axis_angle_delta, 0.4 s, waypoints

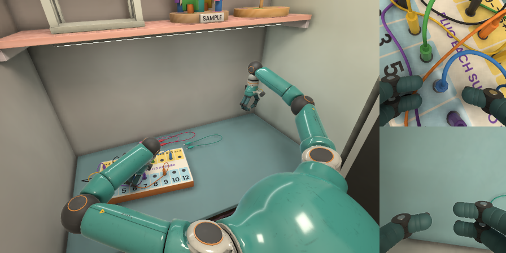R 601 -454 174, 0 1 -100, -3 100 1, 22, tips 0 -20 129, 12 19 131, -12 19 131. L 596 256 62, 42 28 -86, 68 -72 10, 42, tips 0 29 130, 12 -29 130, -12 -30 131. Base. Camera -77 373 716, 72 -44 -54, -55 -84 -4

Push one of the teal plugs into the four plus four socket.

right position: 0.0 0.0 0.0; gripper: 2.2; thumb: 0.0 0.1 -0.1; index: 0.0 0.0 0.0; middle: 0.0 0.0 0.0
left position: -0.2 1.0 1.8; rotation: 0.21 -0.98 -0.04 22.1; gripper: 4.0; thumb: 0.0 0.0 0.0; index: 0.0 0.1 0.0; middle: 0.0 0.2 0.0
base: 0.0 0.0 0.0
